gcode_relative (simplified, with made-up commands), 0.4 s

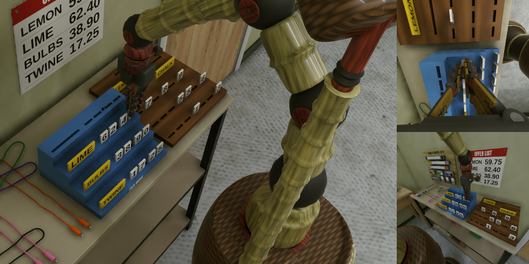R 544 51 130, -1 0 -100, -98 -22 1, 5. Camera -227 766 1302, 39 -52 -76, -66 -73 17

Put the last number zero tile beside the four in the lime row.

G91 G1 X-0.4 Y-0.8 Z-5.1 A0.0 B0.0 C0.0 S0.0
